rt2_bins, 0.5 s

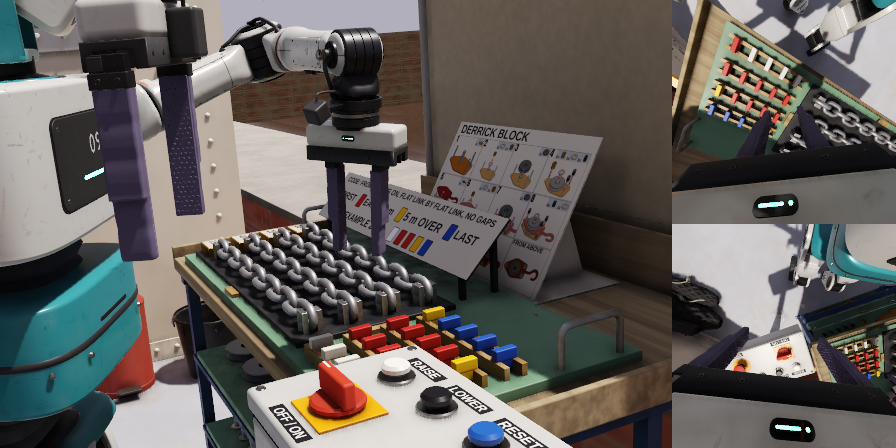R 289 -235 329, 0 0 -100, 0 100 0, 128. L 415 203 181, -5 6 -100, -91 41 7, 48. Base. Camera 470 -797 454, -8 97 -24, 99 7 -8

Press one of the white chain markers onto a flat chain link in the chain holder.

0 128 128 128 128 128 128 0 102 124 92 125 119 226 159 128 128 128
